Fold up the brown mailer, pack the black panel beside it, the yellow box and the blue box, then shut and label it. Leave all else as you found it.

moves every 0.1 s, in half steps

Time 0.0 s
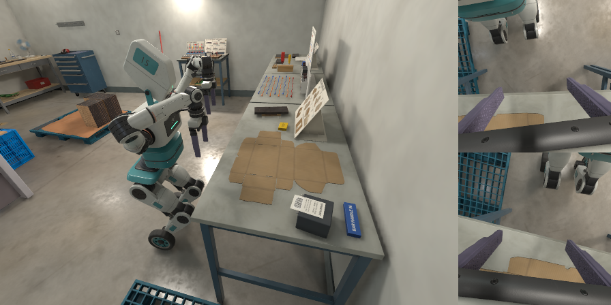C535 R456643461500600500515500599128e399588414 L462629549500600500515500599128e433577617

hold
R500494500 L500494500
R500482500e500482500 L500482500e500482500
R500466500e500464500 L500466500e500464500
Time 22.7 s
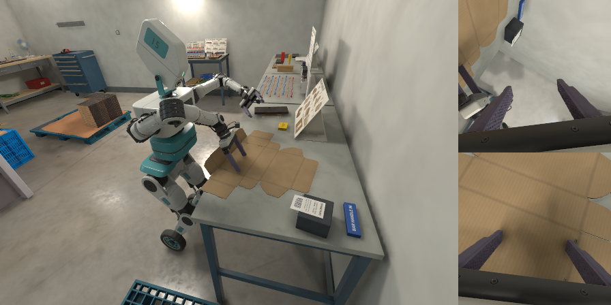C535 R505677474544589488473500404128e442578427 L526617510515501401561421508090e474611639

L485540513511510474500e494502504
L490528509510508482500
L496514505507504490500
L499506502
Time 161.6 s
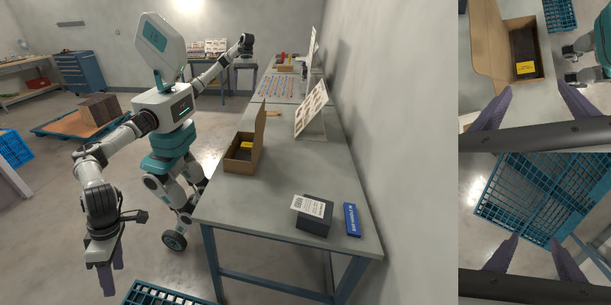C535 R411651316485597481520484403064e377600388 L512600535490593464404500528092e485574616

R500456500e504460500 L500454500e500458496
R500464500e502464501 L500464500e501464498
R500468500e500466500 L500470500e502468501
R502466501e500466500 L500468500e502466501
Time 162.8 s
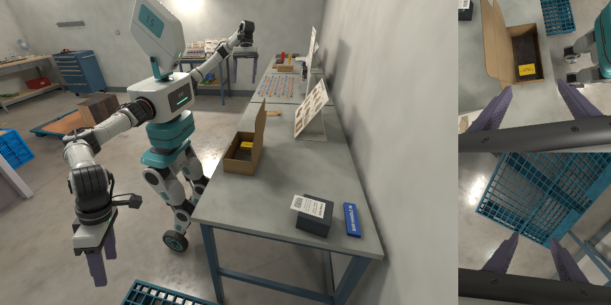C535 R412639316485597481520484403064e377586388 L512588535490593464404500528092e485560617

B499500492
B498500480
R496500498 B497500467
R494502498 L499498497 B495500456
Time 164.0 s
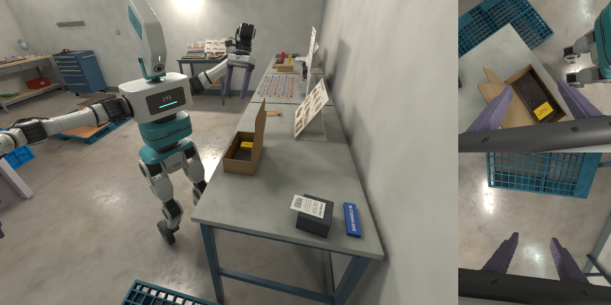C535 R302639338477597490471484406064e309586415 L496588481473593474429500571092e511560569

B494501439
R503498499 B495501447
R503498499 B496500456
R503500499 B497500467
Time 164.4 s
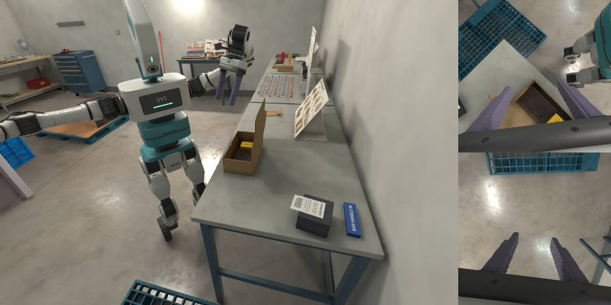C535 R272639356476597494456484412064e290586432 L486588467470593478441500581092e515560550

L500500500 B498500479
R503500499 L501500503
R503498497 L503500503 B506500498
B518500498
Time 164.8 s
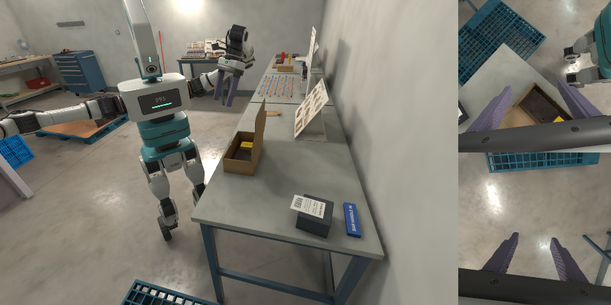C535 R269639358476597494454483413064e287586436 L485588464469593478443500582092e515560545

B532500496
B543500494
B552499492
B558499491
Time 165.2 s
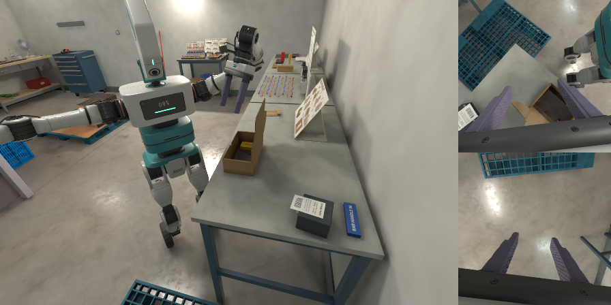C535 R275639342476597495452483414064e294586422 L494588444469593479445500583092e525560527

R500502500 B560500491
B559500492
B555500493
B547499493
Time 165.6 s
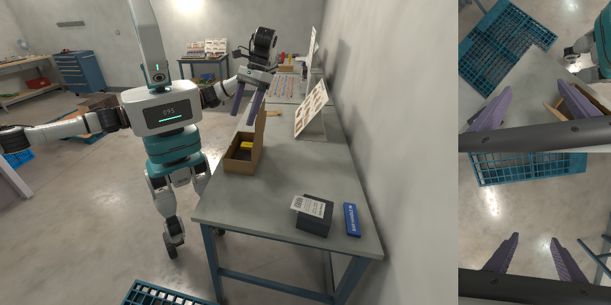C535 R284639322475597496450484415064e305586401 L505588419468593480447500585092e537560501

B537499494
B525500496
B512500499
B502500502
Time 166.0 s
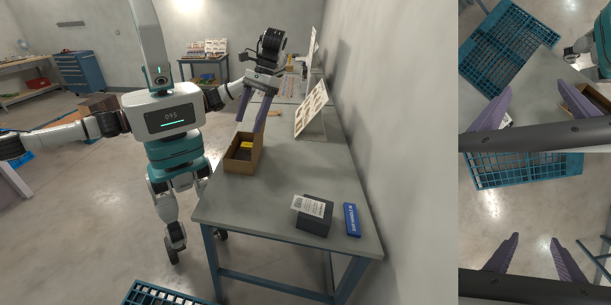C535 R286639315475597496449484415064e309586392 L508588409468593481448500585092e543560488

B498500507
B499500513
B500500519
B501500525
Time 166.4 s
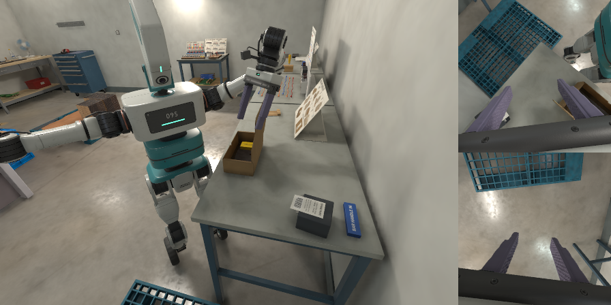C535 R294639310476597495453484413064e312586388 L511588414469593479444500583092e542560493

R503500499 B500500531
B500500536
L502500501 B500500542
R501498498 L502500501 B500500547
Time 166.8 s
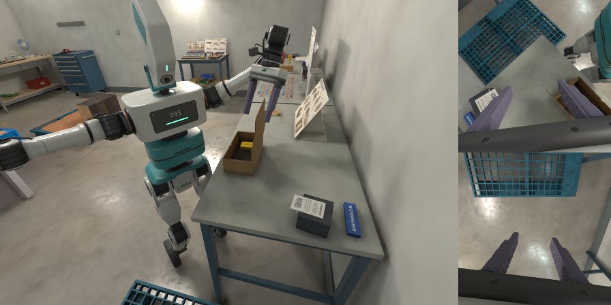C535 R316639296477597492464484408064e323586377 L518588426472593475434500575092e540560508

R503498499 B500500552
R502500501500498500500 B500500556
B500500560
R501500498 B499500565
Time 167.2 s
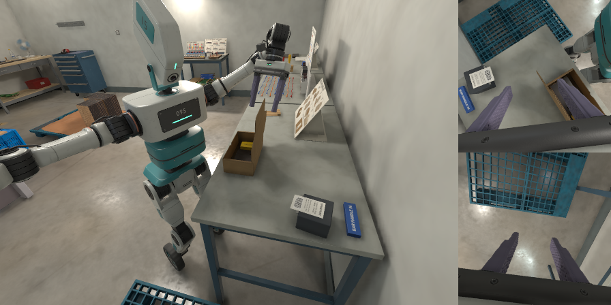C535 R351639281478597488482484403064e343586363 L527588446477593471422500562092e534560529

L499500502 B499500569
R502498501 B500500572
B500500574
B499500577
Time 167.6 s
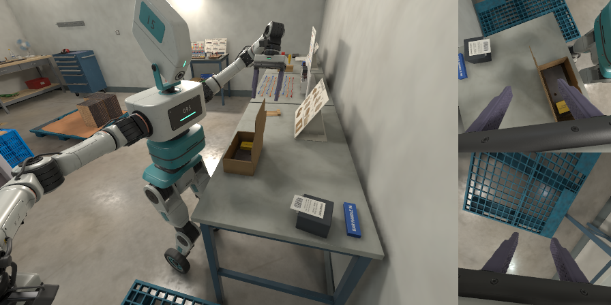C535 R398639272482597483504484401064e371586350 L531588473484593466410500543092e520560555

B499500579
B499500580
L502500501 B500500581
B500500583
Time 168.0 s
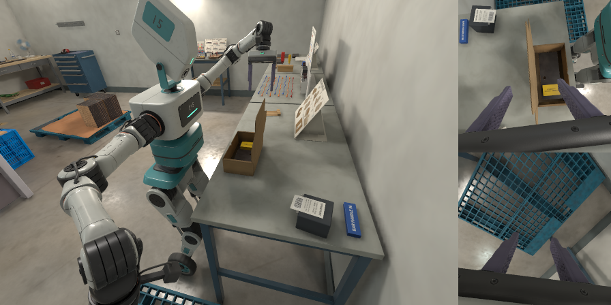C535 R450639275486597479529484406064e405586343 L530588502493593463402500519092e498560579

B499500583
B499500582
B500500582
B500500581
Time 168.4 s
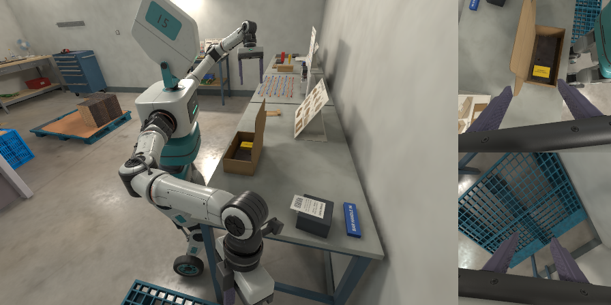C535 R502639291492597477552484416064e440586346 L520588531503593462400500493092e470560597

B499500579
B499500577
B499500575
B500500572
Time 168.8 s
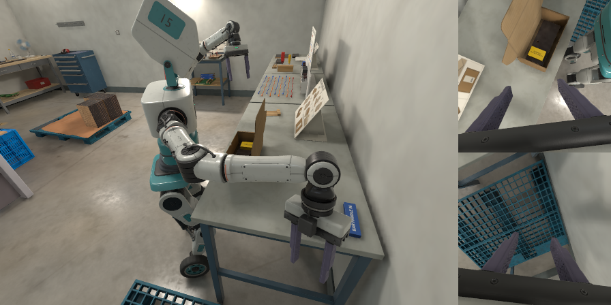C535 R544639317498597475571484431064e472586356 L505588555512593464405500470092e441560607

B500500569
B500500565
B499500561
B499500557
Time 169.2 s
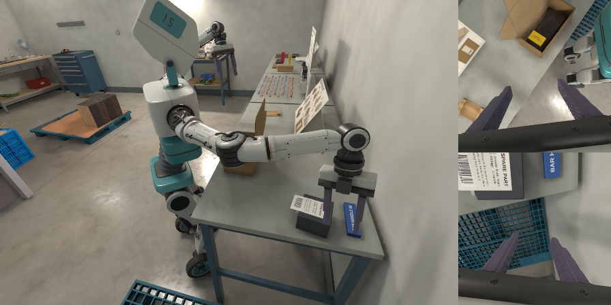C535 R574639347503597475583484446064e496586370 L489588572518593467413500451092e414560610

B500500553
R499500497 L501500498 B500500548
B500500542
B499500537
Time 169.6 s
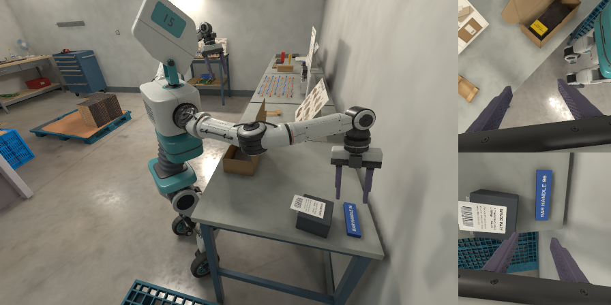C535 R592639371506597476590484459064e512586384 L475588581523593470421500439092e395560608

B499500531
B500500526
B500500520
R501502498 B500500514
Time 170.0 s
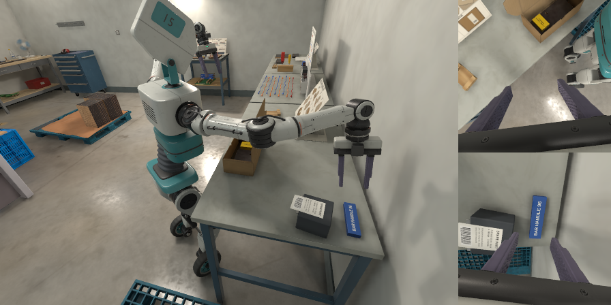C535 R599639384508597476593484466064e520586392 L467588586525593472425500434092e384560606

R497500497 L501500498 B500500507
hold
hold
hold
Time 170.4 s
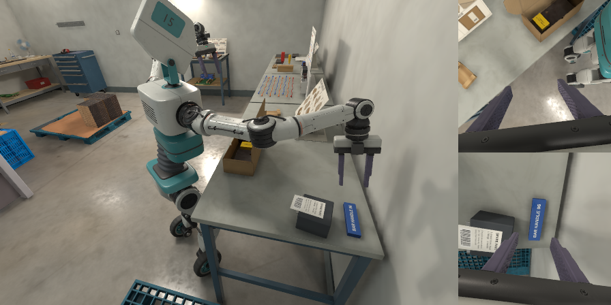C535 R600639385508597477593484466064e520586393 L467588586525593472426500433092e383560606

hold
R511540500
R519580502500498500500
R523594501500496500500
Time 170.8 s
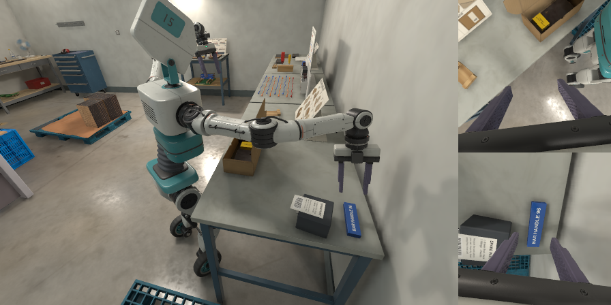C535 R602650385508597477593484467064e522588395 L467588586525593472426500433092e383560606

R523590501500496500500
R520584498
R515578496
R509562493
